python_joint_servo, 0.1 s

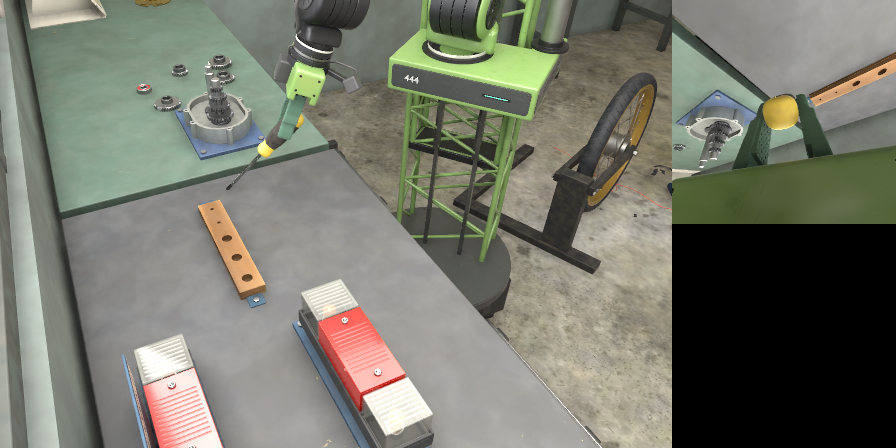R joints 4 27 131 -63 18 -68, 675 -111 1044, 20 -29 -94, 83 56 0, 32. Torso joints 706. Base. Camera 1406 380 1566, -68 -36 -64, -47 88 0
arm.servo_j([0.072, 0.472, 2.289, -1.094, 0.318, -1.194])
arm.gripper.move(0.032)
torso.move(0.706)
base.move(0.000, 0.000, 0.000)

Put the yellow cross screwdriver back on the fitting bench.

arm.servo_j([0.049, 0.499, 2.324, -1.223, 0.294, -1.031])
arm.gripper.move(0.028)
